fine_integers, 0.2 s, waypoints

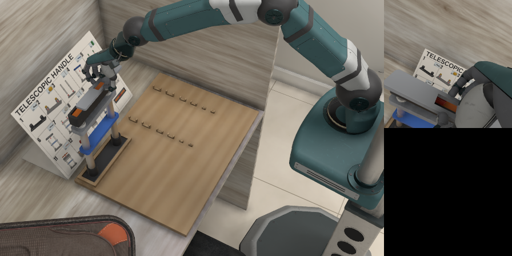R 682 314 379, -8 28 -96, 100 3 -7, 18, tips 17 24 107, 17 68 108, 6 45 63. Base. Camera -82 989 1456, 34 -51 -79, -83 -56 1
68222,31441,37894,-20116,-20590,-2082,1803,1718,2354,10675,1704,6829,10792,648,4485,6264,0,0,0

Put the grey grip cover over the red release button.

69820,33006,37294,-20066,-20506,-1976,305,1756,2799,10509,1818,6131,10500,648,4488,6255,-60,3,-4
